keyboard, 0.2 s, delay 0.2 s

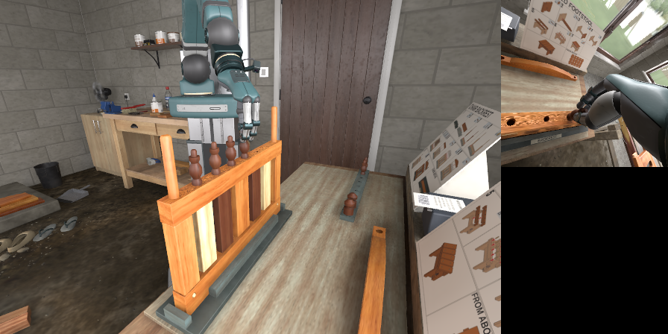R -13 118 527, -3 100 0, 38 1 -93, 9, tips 15 33 124, 21 57 124, 4 59 125. Base. Camera 1199, -1 34 94, 100 2 0

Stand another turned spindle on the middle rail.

> z20 thumb 0 -10 0 index 0 12 1 middle 0 10 0
